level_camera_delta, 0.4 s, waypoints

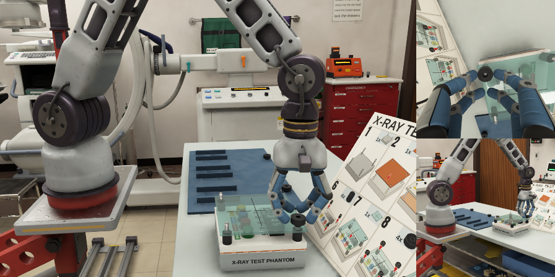R 160 303 577, 0 100 0, -99 0 12, 28, tips 18 -21 147, 18 22 147, -18 10 143, -18 -9 143. Base. Camera 405, -1 26 97, 100 3 0

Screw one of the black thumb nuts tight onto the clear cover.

R496500499500475500510t500494500i500504499m500516503r500483503 B500500500
